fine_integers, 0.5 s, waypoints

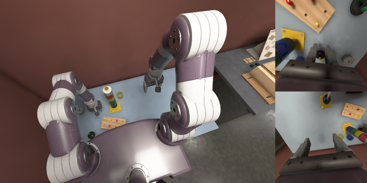R 330 -214 392, 0 0 -100, 0 100 0, 76. L 420 187 94, -2 0 -100, -3 100 0, 30. Base. Camera 6 -20 999, 47 -15 -87, -30 -95 0
32952,-21435,39220,51,31381,-44,7563,42020,18690,9367,514,-31258,21,2962,0,0,0

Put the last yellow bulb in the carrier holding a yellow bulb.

32994,-21475,39207,50,31376,-48,7563,35722,15626,8006,-1655,-31337,-23,2962,12,14,0
